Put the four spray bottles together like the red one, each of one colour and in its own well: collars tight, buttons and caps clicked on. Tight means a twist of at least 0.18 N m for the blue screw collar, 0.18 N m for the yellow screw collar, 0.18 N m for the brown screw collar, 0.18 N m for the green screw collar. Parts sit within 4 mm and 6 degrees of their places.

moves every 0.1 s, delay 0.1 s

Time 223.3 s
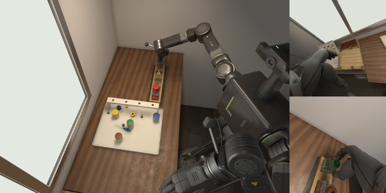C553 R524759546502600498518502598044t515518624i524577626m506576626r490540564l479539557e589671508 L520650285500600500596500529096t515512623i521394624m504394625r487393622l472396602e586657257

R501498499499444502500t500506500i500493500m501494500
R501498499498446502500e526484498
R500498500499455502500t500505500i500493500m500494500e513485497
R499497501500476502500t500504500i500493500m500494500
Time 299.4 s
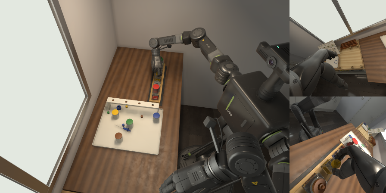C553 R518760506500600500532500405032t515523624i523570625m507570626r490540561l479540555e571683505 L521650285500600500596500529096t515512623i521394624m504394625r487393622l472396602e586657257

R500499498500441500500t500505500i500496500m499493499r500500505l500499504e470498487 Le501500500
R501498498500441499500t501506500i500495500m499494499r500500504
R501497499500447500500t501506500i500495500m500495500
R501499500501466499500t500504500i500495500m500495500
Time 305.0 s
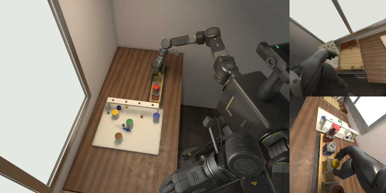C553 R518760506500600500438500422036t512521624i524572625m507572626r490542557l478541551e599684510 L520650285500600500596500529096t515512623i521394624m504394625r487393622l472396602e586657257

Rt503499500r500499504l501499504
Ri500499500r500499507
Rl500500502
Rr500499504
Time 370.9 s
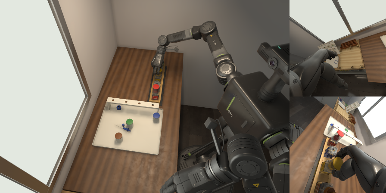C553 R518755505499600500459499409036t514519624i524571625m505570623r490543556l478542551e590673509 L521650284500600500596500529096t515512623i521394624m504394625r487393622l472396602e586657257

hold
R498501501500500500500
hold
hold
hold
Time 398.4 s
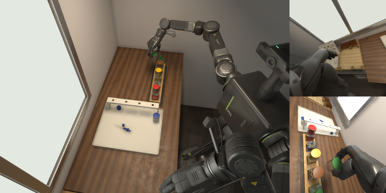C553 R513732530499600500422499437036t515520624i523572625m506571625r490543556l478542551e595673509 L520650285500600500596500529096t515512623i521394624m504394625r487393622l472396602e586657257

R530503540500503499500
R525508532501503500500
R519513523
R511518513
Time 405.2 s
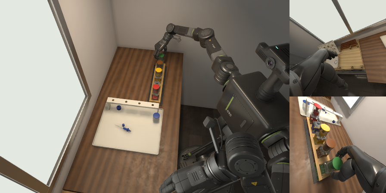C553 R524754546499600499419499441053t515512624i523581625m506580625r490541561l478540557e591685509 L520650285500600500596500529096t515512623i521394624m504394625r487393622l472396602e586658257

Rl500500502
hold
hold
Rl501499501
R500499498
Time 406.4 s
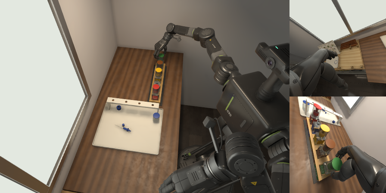C553 R524752546499600500419500441053t515513624i523581625m506581625r490540566l479539560e594684509 L520650285500600500596500529096t515512623i521394624m504394625r487393622l472396602e586658257

R510479484
R513479480
R511483481
R507488486
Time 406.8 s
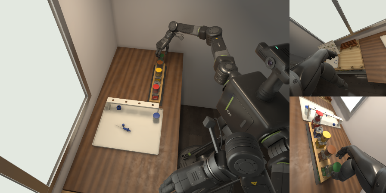C553 R528745540499600501419500441053t515513624i523581625m506581625r490540566l479539560e605681509 L521650285500600500596500529096t515512623i521394624m504394625r487393622l472396602e586658257

R503494492
hold
hold
hold
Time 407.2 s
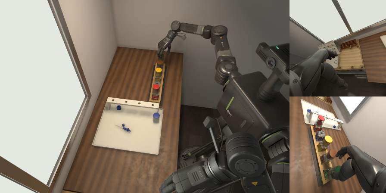C553 R529743537499600500419500441053t515513624i523581625m506581625r490540566l479539560e607680509 L521650285500600500596500529096t515512623i521394624m504394625r487393622l472396602e586658257

hold
Rt500497501i499504501m499495498
Rt500490502i497512502m499482489
Rt500482500i494519500m499469471
Rt500480498i494518498m500470459
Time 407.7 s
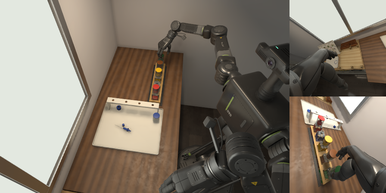C553 R529743537499600500419500441058t515505626i521591627m505567617r490540566l479539560e607680509 L521650285500600500596500529096t515512623i521394624m504394625r487393622l472396602e586658257

Ri495511497m501485466
Rm501495481
Rm501499492
hold
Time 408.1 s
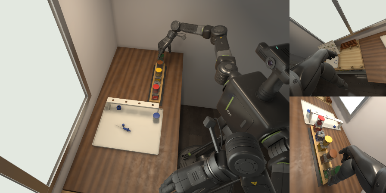C553 R529743537499600500419500441070t515489623i515604624m506544577r490540566l479539560e607681509 L521650285500600500596500529096t515512623i521394624m504394625r487393622l472396602e586658257

hold
R497497494501499500500t501502501i500497501
R494495486502498501500t501507501i500492501
R489495473504497503500t500511501i500488501
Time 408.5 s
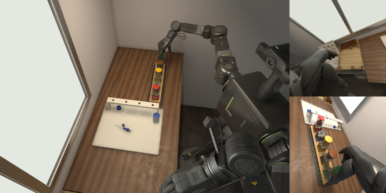C553 R529742536499600501420500441068t515489624i515602625m507544575r490540566l479539560e608680509 L521650285500600500596500529096t515512623i521394624m504394625r487393622l472396602e586658257

R484495462506497504500t500513501i500489500
R480497452507496505500i500490499
R478499448507495506500i500490500
R478501446507495506500t500503498i500488500
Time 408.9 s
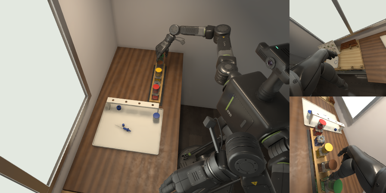C553 R522741520493599509423501437045t515504626i515586625m507543575r490540566l479539560e613678508 L521650285500600500596500529096t515512623i521394624m504394625r487393622l472396602e586658257

R478501446506495506500t500508499i500488500
R478502447506494507500t500510500i500488500
R477502447506494507500t500511500i500495500e486497502
R477502447507495507500t500510500i500495500e481496502
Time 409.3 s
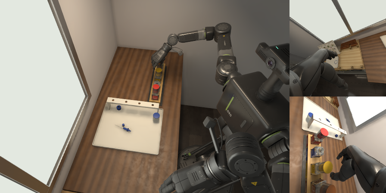C553 R512742499483597518428500431030t515513625i515571626m507543575r490540566l479539560e609675509 L520650285500600500596500529096t515512623i521394624m504394625r487393622l472396602e586658257

R477502447507495507500t500510500
R479504447506495507500t500501499i500495499
R478503447506495507500t500511498i501487497m500500498r500500498l500501498
R478503447506495507500t500504500i500501500m499500500r500500501l500501500
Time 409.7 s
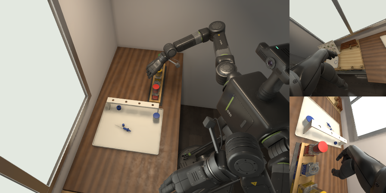C553 R502744477472593525433500426018t515521624i515566625m507543574r490540566l479539560e597674509 L520650285500600500596500529096t515512623i521394624m504394625r487393622l472396602e585658257

R478503448506495507500r500500501
R478504448506495508500m500500501l500499501
R478505448506495508500
R479506448506495508500
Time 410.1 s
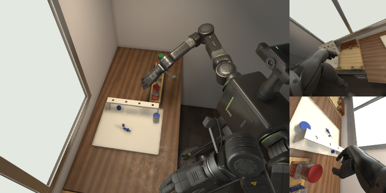C553 R493746456461587531439500421015t515526624i516568625m506543574r490540566l478539560e580680507 L520650285500600500596500529096t515512623i521394624m504394625r487393622l472396602e585658257

R479507448505495508500l501500500
R479509449505495508500
R479511450505495508500e451517476
R479514450505495508500
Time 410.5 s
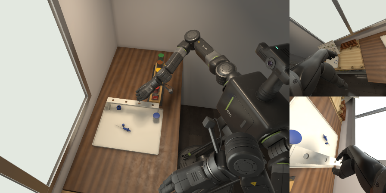C553 R483749435450580534445500417015t515526624i516568625m506544574r490540566l479539560e560688499 L520650284500600500596500529096t515512623i521394624m504394625r487393622l472396602e586657257

R479515451505494508500
R481521453505495508500
R482525455504495508500
R484530460503496507500
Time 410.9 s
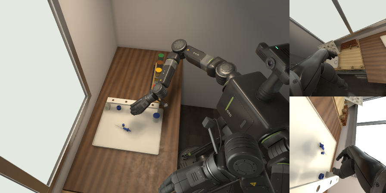C553 R474757415439571535451500413015t515526624i516568625m506544574r490540566l479539560e543697485 L520650284501600500596500529096t515512623i521394624m504394625r487393622l472396602e586658257

R486534465503496506500
R491536475503497505500e485525471
R495536483
R497527492501499502500
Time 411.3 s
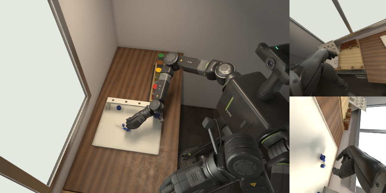C553 R468771401432565535455501411015t515526624i516568625m506544574r490540566l479539560e536708473 L520650284501600500596500529096t515512623i521394624m504394625r487393622l472396602e586657257

R499517497500499501500
R500507500
hold
R501499500
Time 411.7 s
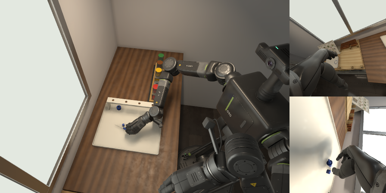C553 R467778400431564534456500410015t515526624i516568625m506544574r490540566l479539560e536711471 L520650284501600500596500529096t515512623i521394624m504394625r487393622l472396602e586657257

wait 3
R501499501
R502499502
hold
hold
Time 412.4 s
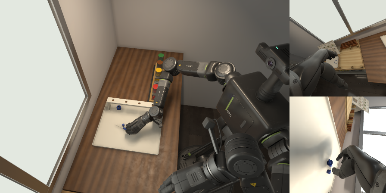C553 R468778400431564534456500410015t515526624i516568625m506544574r490540566l479539560e536711472 L520650284501600500596500529096t515512623i521394624m504394625r487393622l472396602e586657257

hold
R501502500
R501507500
R501512500
R501513500t500503500i500498500
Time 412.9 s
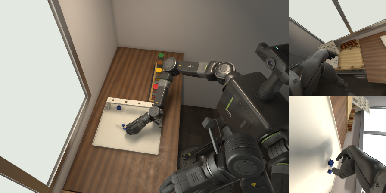C553 R468780400431564534456500410015t515526624i516568625m506544574r490540566l479539560e536713471 L520650284501600500596500529096t515512623i521394624m504394625r487393622l472396602e586657257

R501511500t500505500i500496500
R501507500500499500500i500496500
Rt500504500i500496500
Rt500504500i500495500
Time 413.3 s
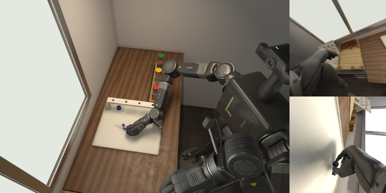C553 R468784400431564534456500410009t515530624i516564625m506543574r490540566l479539560e537714470 L520650284501600500596500529096t515512623i521394624m504394625r487393622l472396602e586657257

Rt500504500i500495500
R501499500t499504500i500495500
Rt499504500i500495500
Ri500498500
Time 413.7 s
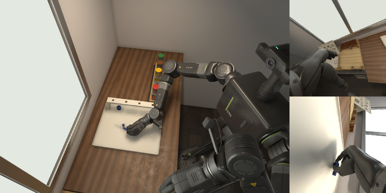C553 R468784400431564534456500410002t515534625i516559626m506543574r490540566l479539560e537714470 L520650284501600500596500529096t515512623i521394624m504394625r487393622l472396602e586657257

Rt501506498i501494498m500500499r500500499l500500499
Rt502512496i502488495m500500497r500500497l500500497
Rm500500498r500500498l500500498
Rt500503499i501496499m500500501r500500501l500500501
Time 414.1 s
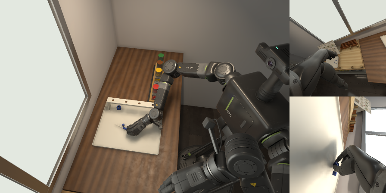C553 R468784400431564534456500410000t515536624i516558625m507544572r490540564l479539558e537714470 L520650284501600500596500529096t515512623i521394624m504394625r487393622l472396602e586657257

Rt499498501i500501501
Rt499497501i499502501
Rt500497500i500502500
Rt500497500i500503500
